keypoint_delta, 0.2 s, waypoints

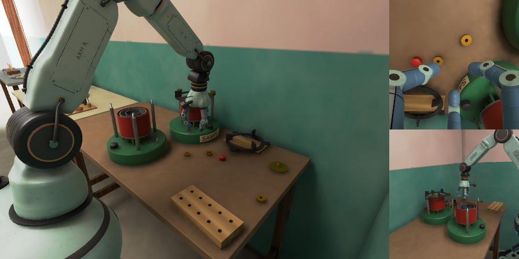R 6 353 793, -4 100 8, -41 -9 91, 45, tips 0 -31 146, 27 15 147, -26 15 147. Base. Camera 506, -1 43 90, 100 2 0

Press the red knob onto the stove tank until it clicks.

R531515493505501499493499503t500500500i500500500m500500500 B500500500
